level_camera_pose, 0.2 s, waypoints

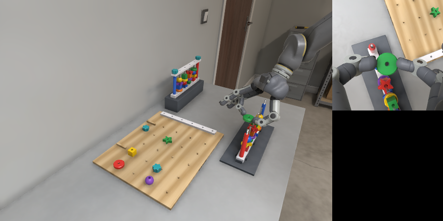R 296 420 644, -50 84 -20, -55 -12 83, 31, tips 0 -30 158, 30 101 173, 0 25 160, -30 101 173. Base. Camera 595, 0 52 85, 100 -1 0
R574605411450584480445488583031t500500500i500500500m500500500r500500500 B500500500

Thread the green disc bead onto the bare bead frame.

R578610410451585478443489582016t500503499i500499500m500495498
